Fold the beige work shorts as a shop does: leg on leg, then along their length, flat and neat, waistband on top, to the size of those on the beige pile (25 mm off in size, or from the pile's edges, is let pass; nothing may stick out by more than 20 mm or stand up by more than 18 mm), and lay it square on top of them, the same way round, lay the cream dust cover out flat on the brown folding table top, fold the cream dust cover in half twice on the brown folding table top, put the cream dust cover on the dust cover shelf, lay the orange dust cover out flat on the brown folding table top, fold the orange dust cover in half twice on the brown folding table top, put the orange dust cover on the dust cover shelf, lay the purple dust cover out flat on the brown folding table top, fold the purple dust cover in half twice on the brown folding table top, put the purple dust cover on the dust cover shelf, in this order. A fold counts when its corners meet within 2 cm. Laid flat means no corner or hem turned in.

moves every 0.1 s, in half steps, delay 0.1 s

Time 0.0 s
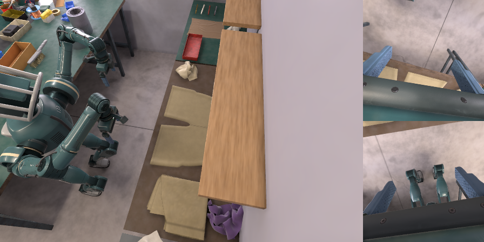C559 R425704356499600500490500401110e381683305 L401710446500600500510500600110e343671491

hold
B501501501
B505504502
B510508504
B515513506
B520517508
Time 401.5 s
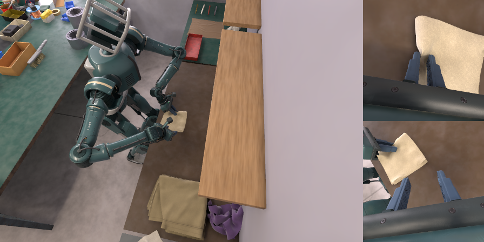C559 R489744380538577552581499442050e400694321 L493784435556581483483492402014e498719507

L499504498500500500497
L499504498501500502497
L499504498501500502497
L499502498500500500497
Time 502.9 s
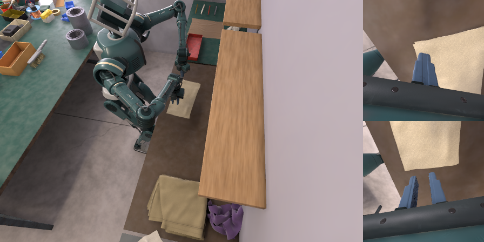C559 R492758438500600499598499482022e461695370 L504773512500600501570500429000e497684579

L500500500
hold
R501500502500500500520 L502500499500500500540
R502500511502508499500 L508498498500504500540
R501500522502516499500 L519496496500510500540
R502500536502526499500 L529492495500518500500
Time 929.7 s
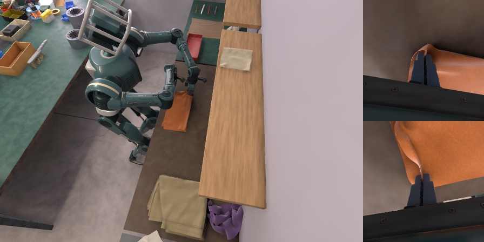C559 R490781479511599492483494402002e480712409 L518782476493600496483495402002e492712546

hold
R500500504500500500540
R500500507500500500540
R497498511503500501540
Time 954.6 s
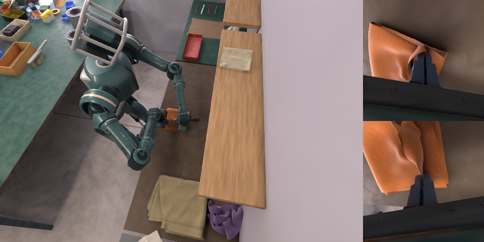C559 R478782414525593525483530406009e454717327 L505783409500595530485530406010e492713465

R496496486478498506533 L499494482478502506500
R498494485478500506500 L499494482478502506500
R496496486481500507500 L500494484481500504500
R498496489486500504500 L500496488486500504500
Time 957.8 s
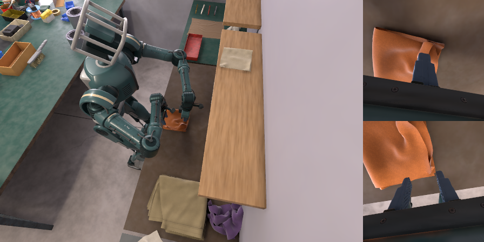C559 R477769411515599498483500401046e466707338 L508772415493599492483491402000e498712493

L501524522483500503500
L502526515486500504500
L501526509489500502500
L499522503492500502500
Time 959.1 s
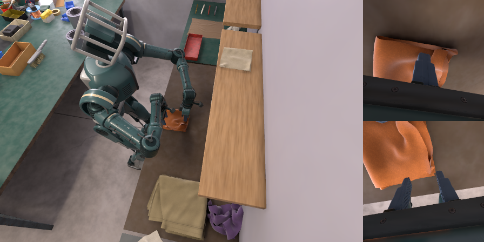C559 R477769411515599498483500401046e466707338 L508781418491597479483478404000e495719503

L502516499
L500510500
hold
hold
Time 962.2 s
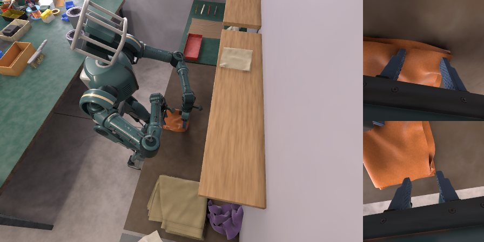C559 R476769411515599498483500401046e466707338 L507783413492597479484478404066e495721497

hold
hold
hold
R502502496499500503460 L501492502
R504504495499500503460 L501480502
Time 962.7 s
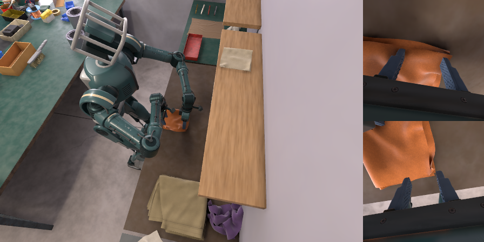C559 R477770411514599497483500401046e466707338 L507782413491597479484478404067e496720497

R509508492499502503460 L500466500501496502500
R510512490499502503463 L498462501504492500500
R508512491500500504500 L503470505509482499500
R507508496 L506482510513472502500
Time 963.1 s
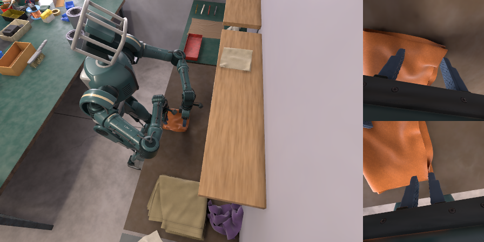C559 R479772409512599497482499402010e465708337 L508775414493598482491481402067e497717497

R505506497501500502500 L509486516514468501500
R507506496501500502500 L509488520514468501500
R507506496502500503500 L509488523514468501500
R507506496 L512488525514468501500
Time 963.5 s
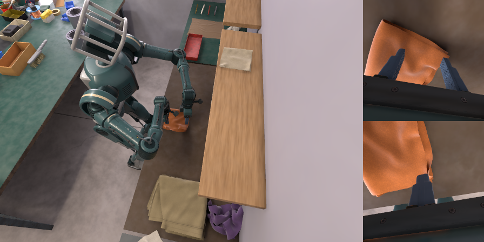C559 R480773409510599498483500402000e464708336 L509773418495599491516492402067e497714497

R507506496499500503500 L513488527514468501500
R507506496499500503500 L512488528514468501500
R505506497 L512488528514468501500
R505506497501500502500 L511490526514468501500
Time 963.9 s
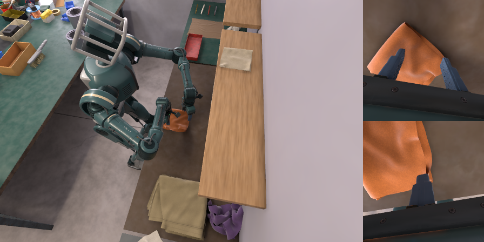C559 R482774408508600498483499402000e464708336 L512770424495600502542503409067e498712497

R503506498502500503500 L509494523514468501500e503488494
R503506498500500504500 L505498520514468501500e503486494
R502506499 L500500516505468501500
R500506500 L500500512498468501500
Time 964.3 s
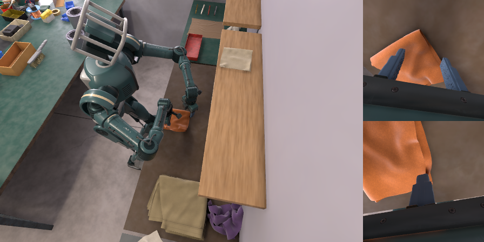C559 R482776407506600498483499402000e464709336 L513769428493600507560510421067e498710497

R500504500 L502500511494466501500
R502504499 L502500508491466501500
R502506499 L501500506491466501500
R499506498 L500500507493466500500
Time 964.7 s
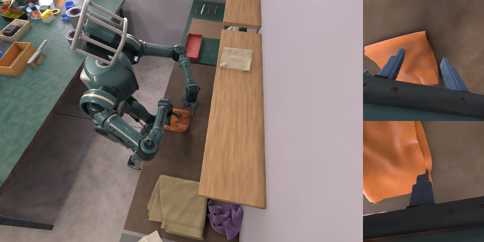C559 R482777407506600498483499402000e464710336 L513769430492600500579506439067e498712503

R499504498 L500500507493466500500
R502504499 L500500507491466501500
R502504499 L499500505491466501500
R500504500 L498500504493466500500
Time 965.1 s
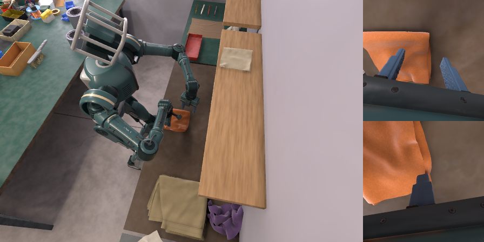C559 R482778407506600498483499402000e464710335 L513769431493599492592503461067e496714508

R500504500 L499500503493470500500
R502504499 L499500503493474500500
L497500502496480500500
R500502500 L498500501497486499500
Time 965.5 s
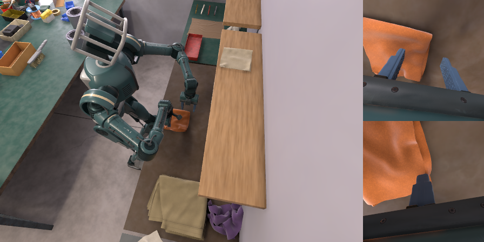C559 R483778407506600498483499402000e464711335 L513769432496599486598501480067e495716512

hold
hold
hold
R497504499
R495508496
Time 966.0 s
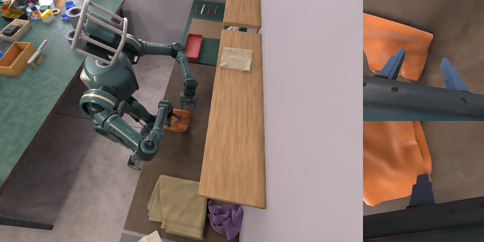C559 R482779407506600498483499402000e464711335 L513769432497599485599501483067e495716513

R495508496502500499500
R495508496
R495510496
R495510496
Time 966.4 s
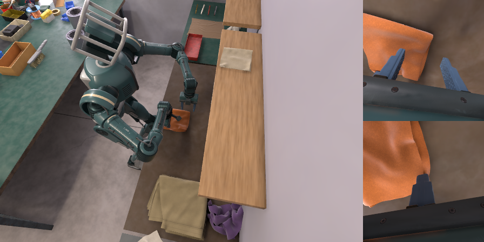C559 R481781406506600499483500402000e462712334 L513769432497599485598501483067e495716513

R495508496
R495508496
R495510496
R494510497
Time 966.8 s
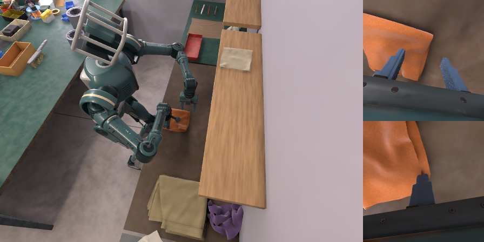C559 R480783405506600499483500402000e461713333 L513769432497599485598501483067e495716513

R494508497
R495508496
hold
hold
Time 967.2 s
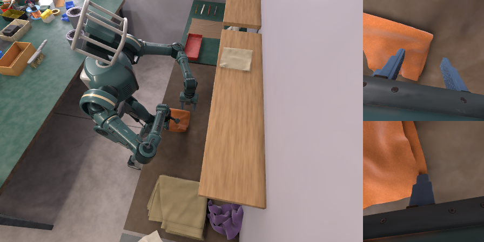C559 R479784404506600499483500402000e461714333 L513769432497599485598501483067e495716513

R500500500
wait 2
R501502502
R501504502
Re504494502
R500502500
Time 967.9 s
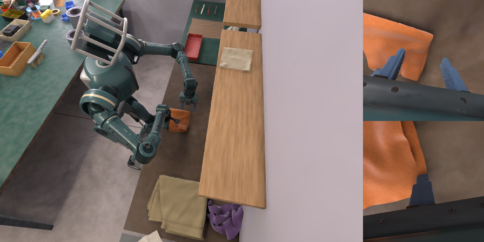C559 R479785405506600499483500402000e461713333 L513769432497599485598501483067e495716513

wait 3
R500502500
R500504500
hold
R500504500
hold
hold
R500504500499500498500
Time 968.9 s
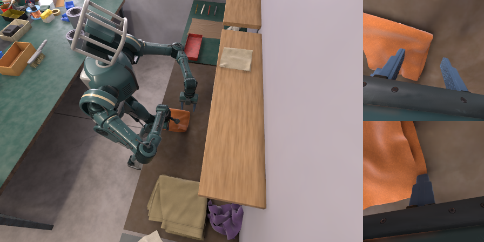C559 R479785405506600499483500402000e461713333 L513769432497599485598501483067e495716513

hold
hold
R500498500
R498494501
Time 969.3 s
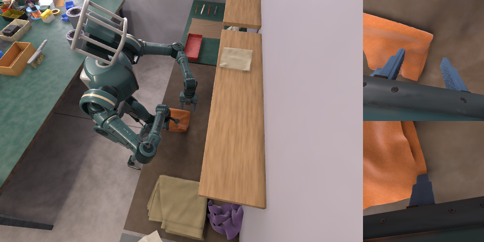C559 R479785405507600498483500401000e461713333 L513769432497599485598501483067e495716513

R497486502
R495480503
R496484509
R495490519501500502500
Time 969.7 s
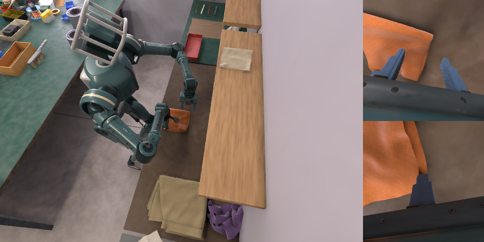C559 R478782406507600498483500402000e462712334 L513769432497599485598501483067e495716513

R496496525
R498500524
R499504522
R497508518
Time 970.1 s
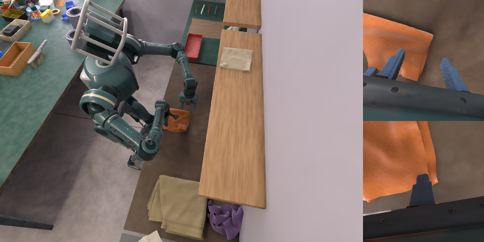C559 R478781411506600499483500402000e465713338 L513769432497599485598501483067e495716513

R497514511
R498518504
R498514501
R500510500
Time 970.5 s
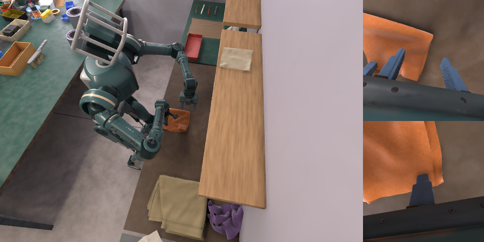C559 R477784412506600499483500402000e465715339 L513769432497599485598501483067e495716513

hold
hold
hold
hold
R500502500
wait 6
R499502498
R500502496
R499502494
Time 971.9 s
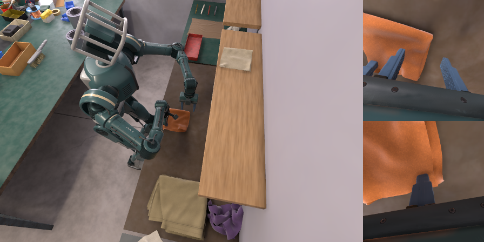C559 R477785412506600499483500402000e465716339 L513769432497599485598501483067e495716513

R499502494
R499502494
R497502495
R497502495
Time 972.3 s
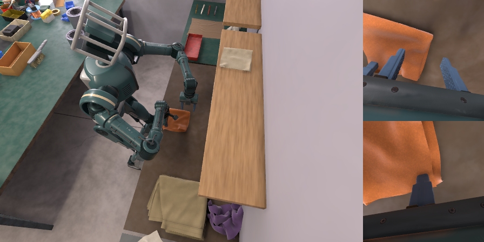C559 R477785411506600499483500402000e464715338 L513769432497599485598501483067e495716513

R499502494
R499502494
hold
hold
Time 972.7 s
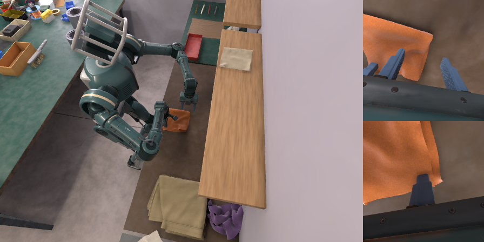C559 R476785410506600499483500401000e463715337 L513769432497599485598501483067e495716513

hold
R500490500
R499480498
R502468499499498498500
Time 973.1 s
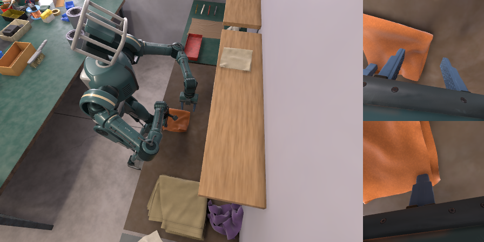C559 R476783410506600499483500402000e464714337 L513769432497599485598501483067e495716513

R503462501499494498500
R503466501500484500500
R504476500500474500500
R507480500499468498500
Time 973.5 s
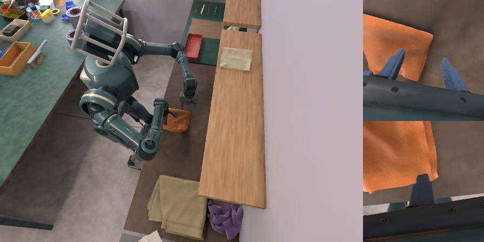C559 R477776410507600499494500400000e464710336 L513769432497599485598501483067e495716513

R510480501499468498500
R512480500501468497500
R513482499501468497500
R512482500499472498500
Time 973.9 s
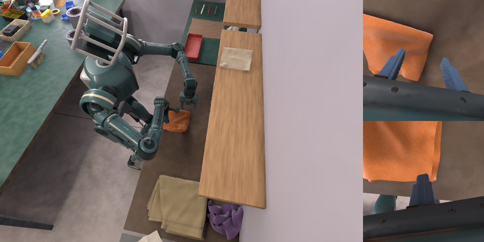C559 R480771410509600501521499402000e464707335 L513769432497599485598501483067e495716513

R512484500500476500500e502482499
R510486501500480500500e502484499
R506490499500486500500e500490500
Re500494500
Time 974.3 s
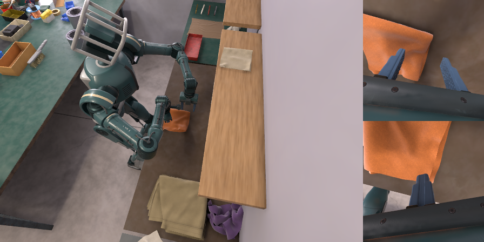C559 R481769410509600502533499406000e464704335 L513769432497599485598501483067e495716513

hold
hold
hold
R506500499501492497540 L499500498498500501488
R513500495501484497540
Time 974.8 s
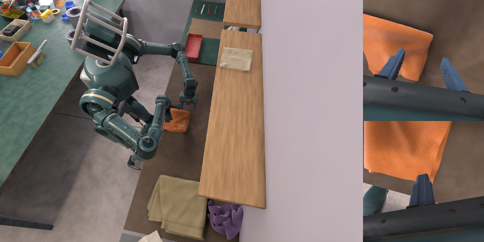C559 R482768410510599503536499407002e464703334 L513769432496599485598501483067e495716513

R521500492502474496540
R527500491503468498540 L499500498
R529500490503464498534 L496500498501498502500
R527500491502464496500
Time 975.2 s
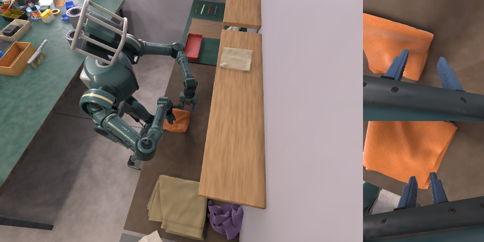C559 R487768408510599507553500415033e462702332 L513769432496599485599501483055e495716513

R526500492502464496500 L499500498
R527500494502464496500 L499500498
R527500494502464496500
R527500494502464496500 L499500498498500501500
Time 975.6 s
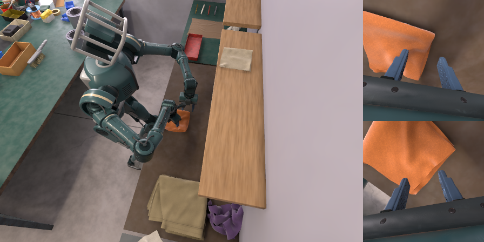C559 R492768407510599511574500433054e461702330 L512769431496599485599502484055e495716512

R530504496503464498500 L499502498
R534508499504464500500 L498506501501500502500
R537514500504464502500e508504509 L498514501502500503500
R538520499504464502500e513502515 L498522501500500504500
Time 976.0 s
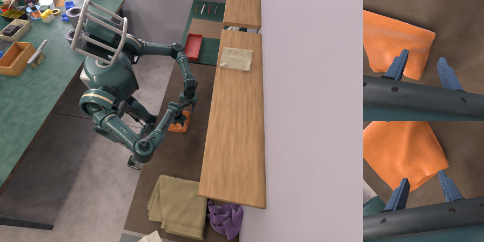C559 R499770406507598517590501456054e462703331 L512770431494599485599503484055e495717512

R534524499504468502500e510512513 L498526501
R527524498504472502500e511514515 L500526500501500502500
R519518501503478501500e507514512 L500518500501500502500
R514514501503484501500e505512509 L498514501
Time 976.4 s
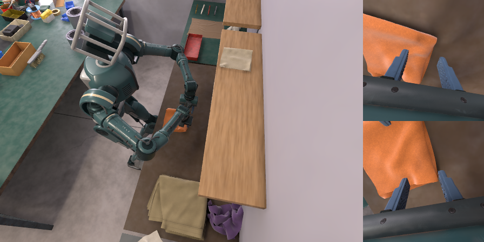C559 R506775406501598520597504477054e464705335 L512775431492599485599505484055e494719511

R507508500e502504503 L500508500
hold
hold
hold
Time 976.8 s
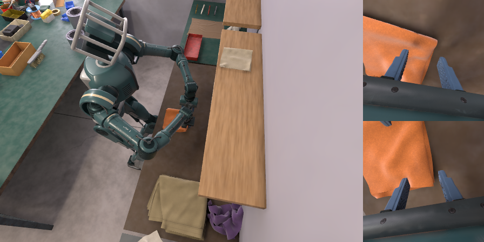C559 R507776406499598521598505482054e464706335 L512777431492599485598506484055e494720511

R502506499 L498506501
R502514499 L498512501
R500524500 L498522501
R500528500498500501500 L498526501
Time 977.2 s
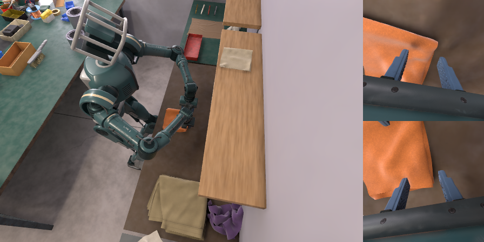C559 R507779406499598521598505482054e464708336 L511779431492599485598506484055e493721511

R502528499 L498526501
R502524499 L498522501
R500518500 L498518501
R500512500 L498512501
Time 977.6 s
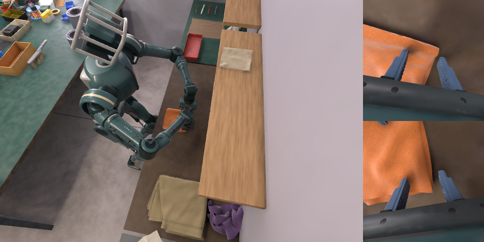C559 R508784406499598520598505482054e465710337 L511784431492599485598506484055e493723511

R503506501
hold
R500500500
R500500500500498500500
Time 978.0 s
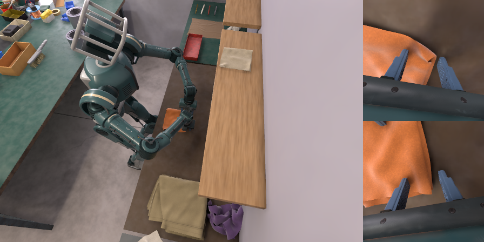C559 R508785406499598520598505482054e465711337 L511785432492599485598506484055e492723511

hold
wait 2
R500504500 L500502500
L500506500
R498506501 L500508500
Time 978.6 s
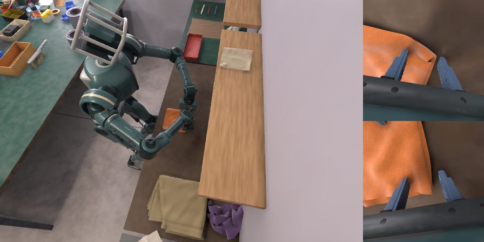C559 R508785406499598520598505483054e465711337 L511785432492599485598505484055e492724511

L499508498
hold
L499506498501500502500
hold
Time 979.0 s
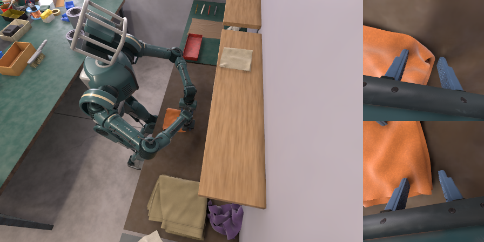C559 R508785406499598520598505483054e465711337 L511785432493599485599505484054e492724511

hold
R498506501501500502496 L499506498499500503496
hold
L496506500499500503496
